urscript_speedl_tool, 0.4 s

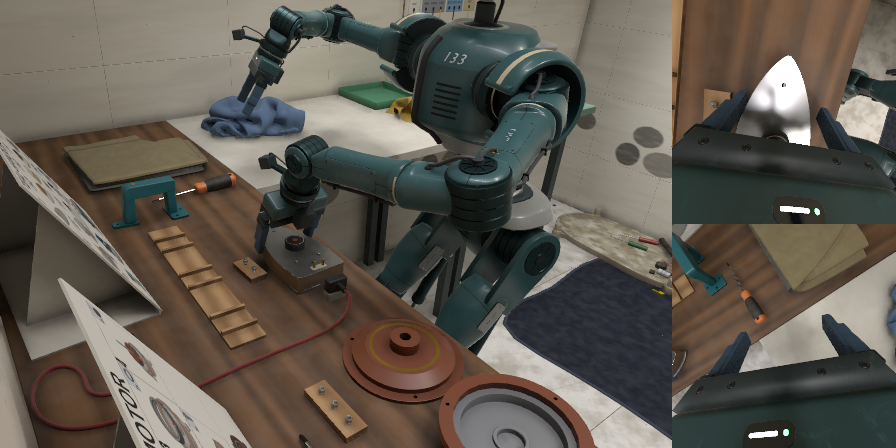R -203 377 1286, -47 87 -13, -26 0 97, 100. L -76 526 903, -21 93 30, 82 0 58, 98. Base. Camera 558, 2 48 88, 100 -4 0

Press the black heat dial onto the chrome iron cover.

speedl(in_tool([0.000, 0.000, 0.000, 0.00, 0.00, 0.00]), a=5) # right
rq_move(22) # right
speedl(in_tool([0.000, 0.006, 0.000, 0.01, -0.01, 0.03]), a=5) # left
rq_move(28) # left
set_base([0.000, 0.000, 0.000])
